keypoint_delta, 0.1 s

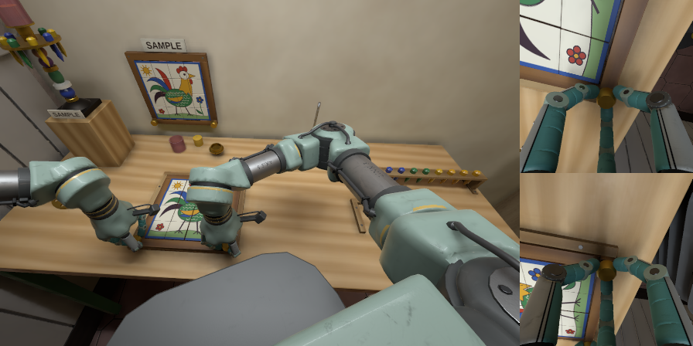R -86 531 237, 0 100 0, -37 0 -93, 21, tips 0 -18 146, 17 9 146, -16 10 146. L -330 532 249, 1 100 0, 67 0 -74, 21, tips 0 18 146, 16 -10 146, -17 -9 146. Base. Head -21 47. Camera 570, 0 73 68, 100 0 0

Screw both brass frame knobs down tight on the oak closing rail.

R500499499506500477491500527t500511495i485492492m513491492 L500499500475501504525500495t500490495i486509492m514506493
